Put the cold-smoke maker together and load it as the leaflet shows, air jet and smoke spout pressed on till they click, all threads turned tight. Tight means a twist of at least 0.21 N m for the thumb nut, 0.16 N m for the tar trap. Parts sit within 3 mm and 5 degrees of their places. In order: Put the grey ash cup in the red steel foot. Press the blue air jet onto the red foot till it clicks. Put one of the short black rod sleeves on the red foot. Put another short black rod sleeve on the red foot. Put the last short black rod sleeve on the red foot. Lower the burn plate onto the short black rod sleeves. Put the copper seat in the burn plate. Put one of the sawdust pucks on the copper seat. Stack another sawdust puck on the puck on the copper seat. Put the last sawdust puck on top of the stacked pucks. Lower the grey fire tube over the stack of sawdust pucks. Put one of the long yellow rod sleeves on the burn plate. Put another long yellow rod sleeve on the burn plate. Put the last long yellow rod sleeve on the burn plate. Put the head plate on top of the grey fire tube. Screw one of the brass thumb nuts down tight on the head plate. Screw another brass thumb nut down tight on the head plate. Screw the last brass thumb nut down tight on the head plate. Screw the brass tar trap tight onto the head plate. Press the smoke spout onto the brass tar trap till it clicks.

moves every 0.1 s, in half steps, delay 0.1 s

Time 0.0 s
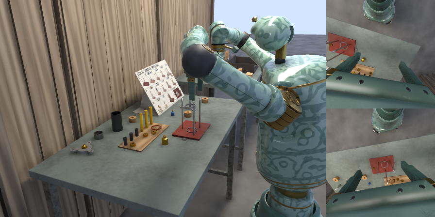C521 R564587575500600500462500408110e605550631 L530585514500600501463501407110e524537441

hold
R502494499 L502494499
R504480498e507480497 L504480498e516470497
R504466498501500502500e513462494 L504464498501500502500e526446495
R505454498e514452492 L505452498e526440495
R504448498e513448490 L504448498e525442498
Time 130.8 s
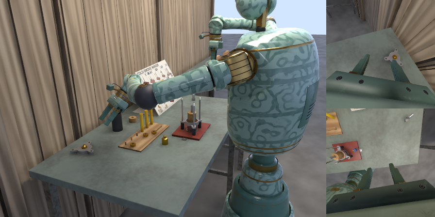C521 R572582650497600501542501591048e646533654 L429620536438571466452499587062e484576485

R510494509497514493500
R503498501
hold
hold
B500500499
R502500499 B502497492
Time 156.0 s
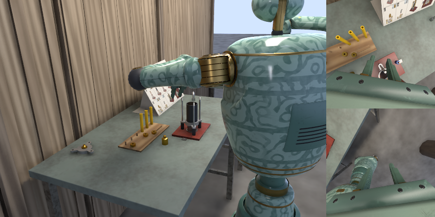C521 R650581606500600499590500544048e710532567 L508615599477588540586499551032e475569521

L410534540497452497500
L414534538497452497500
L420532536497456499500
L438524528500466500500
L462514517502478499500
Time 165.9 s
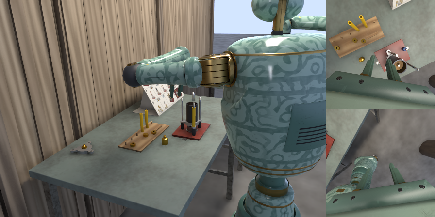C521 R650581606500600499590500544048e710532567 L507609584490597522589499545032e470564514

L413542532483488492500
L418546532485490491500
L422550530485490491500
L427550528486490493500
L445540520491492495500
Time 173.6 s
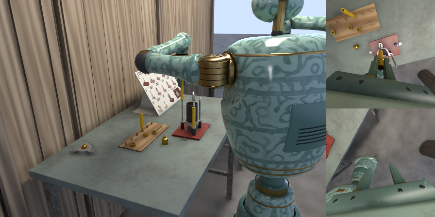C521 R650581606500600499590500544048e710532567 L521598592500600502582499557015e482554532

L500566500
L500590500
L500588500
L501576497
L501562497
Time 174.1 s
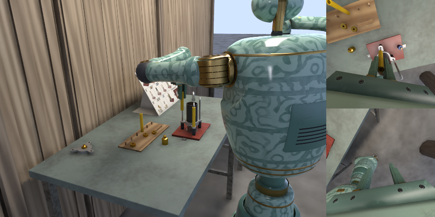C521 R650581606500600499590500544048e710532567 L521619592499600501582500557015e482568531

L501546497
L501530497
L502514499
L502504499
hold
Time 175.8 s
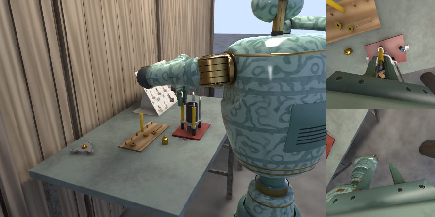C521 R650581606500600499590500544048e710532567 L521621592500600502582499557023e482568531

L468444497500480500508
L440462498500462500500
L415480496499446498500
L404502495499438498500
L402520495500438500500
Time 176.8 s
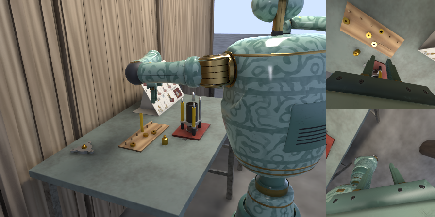C521 R650581606500600499590500544048e710532567 L481620591501600501506499600031e472564518

L464528498501478502500
L485512500501490502500
hold
L502500499500500500500
hold
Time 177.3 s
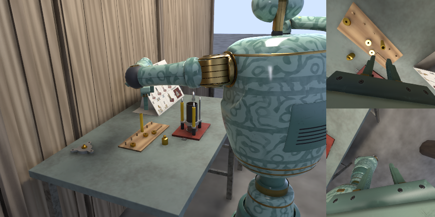C521 R650581606500600499590500544048e710532567 L474626590500600501491499600031e472566517

L497500499
L488508499
L477518497
L471530498
L471540498
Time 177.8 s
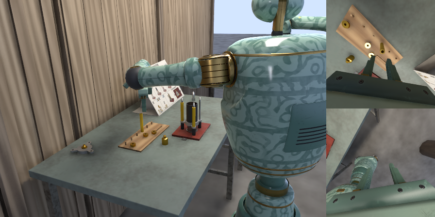C521 R650581606500600499590500544048e710532567 L471629590500600501491499600031e473567517

L479544498
L491540500
L498534501
L500528500
L500516500
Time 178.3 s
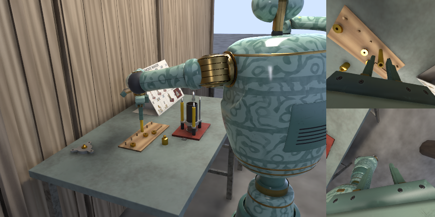C521 R650581606500600499590500544048e710532567 L467641590500600501491499600031e475573519

hold
hold
L499498498500500500481
hold
hold
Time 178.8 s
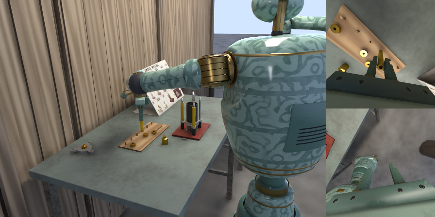C521 R650581606500600499590500544048e710532567 L467641590500600501491499600015e475573519

hold
hold
L502500499500500500496
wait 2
L499482498
L501464497
L505448498
L515440495
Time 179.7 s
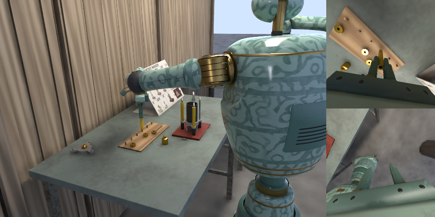C521 R650581606500600499590500544048e710532567 L467636590500600501491499600015e474571518

L540440487e485464485
L567444479e485466480
L582446472
L587446470
L589448474
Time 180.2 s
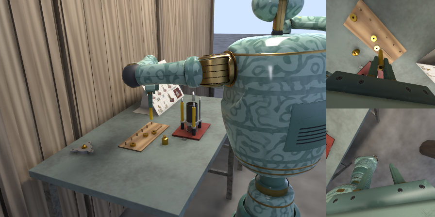C521 R650581606500600499590500544048e710532567 L483620585499600502491498600015e470563513

L591448477
L594448485
L594450491
L596450499
L596452510
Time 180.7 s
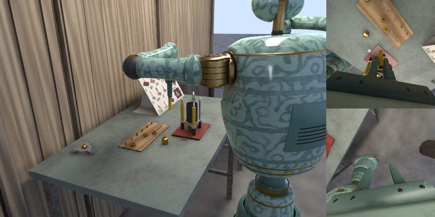C521 R650581606500600499590500544048e710532567 L511605581499600501491499600015e472554519

L594456520
L595456526
L593458531
L591460536
L586466536
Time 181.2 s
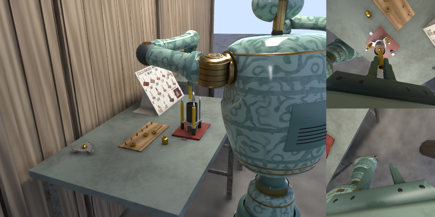C521 R650581606500600499590500544048e710532567 L534594588500600500491500600015e483546533

L577476531
L551498521
L524516509
L505516502
hold
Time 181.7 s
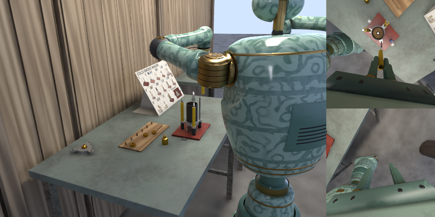C521 R650581606500600499590500544048e710532567 L548593594500600500491500600015e496543544

hold
hold
L493500499
L486502498
L483502497
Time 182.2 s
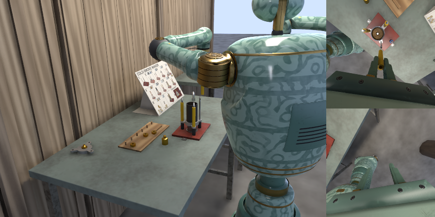C521 R650581606500600499590500544048e710532567 L547593594500600501491499600015e495544543

L483502497
L490506498
L497510499
L500512500
L502512499
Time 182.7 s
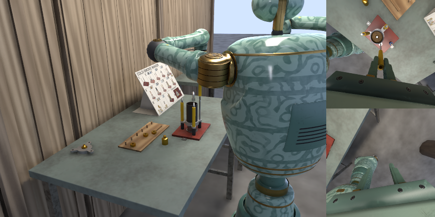C521 R650581606500600499590500544048e710532567 L545595594500600501491499600015e494545542

L501510497
L499508498
hold
L500502500
hold
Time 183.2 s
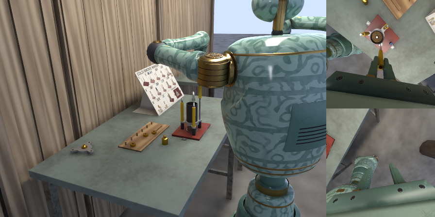C521 R650581606500600499590500544048e710532567 L545597594500600501491499600015e493547542

hold
L501514497
L501534497
L499556498
L499578498
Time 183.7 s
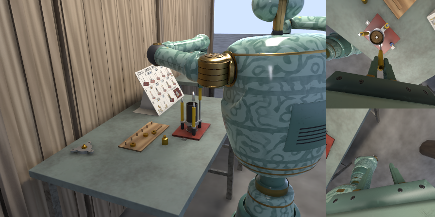C521 R650581606500600499590500544048e710532567 L545605594500600501491499600015e493551542

L500584500500500500500
L500582500
L499570498
L501554497
L502536499
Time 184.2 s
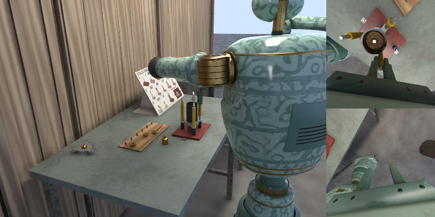C521 R650581606500600499590500544048e710532567 L544624594500600501491499600015e494563542

L499522498
L499508498
hold
hold
L499498498500500500510
hold
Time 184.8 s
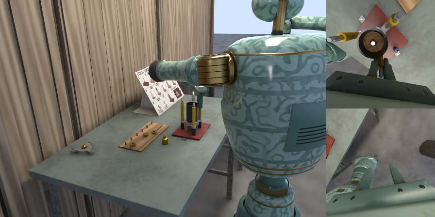C521 R650581606500600499590500544048e710532567 L544629594500600501491499600014e494566542

hold
hold
hold
L502500499
hold
hold
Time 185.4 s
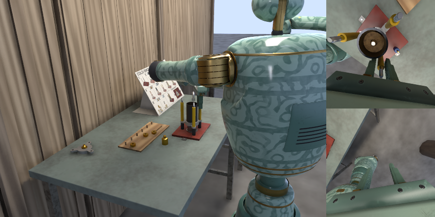C521 R650581606500600499590500544048e710532567 L544628594500600501491499600024e494566542

hold
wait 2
L500482500
L500462500
L499440498
L497424497
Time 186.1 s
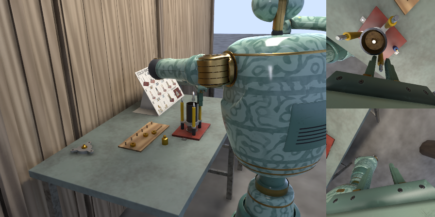C521 R650581606500600499590500544048e710532567 L544621594500600501491499600024e493561542

L479432492501502502500
L458450484500504504500
L429474472499508507500
L408492464499510507500
L402500460499510507500
